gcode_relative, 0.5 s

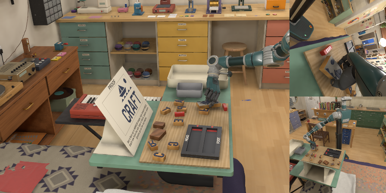R 127 -626 897, 40 -14 -90, 38 92 2, 30, tips 15 15 124, 15 75 126, 6 44 64, -10 40 58, -21 40 52. Base. Camera 1283 646 1762, -46 -78 -43, -84 54 -6

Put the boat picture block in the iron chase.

G91 G1 X54.7 Y43.6 Z34.8 A0.0 B0.8 C-21.1 S15.3
M100 (thumb) -0.1 5.0 -1.0
M100 (index) 0.1 -4.2 -2.0
M100 (middle) 0.0 1.0 -1.0
M100 (ring) 0.3 1.4 -0.9
M100 (little) -0.4 1.0 -1.0
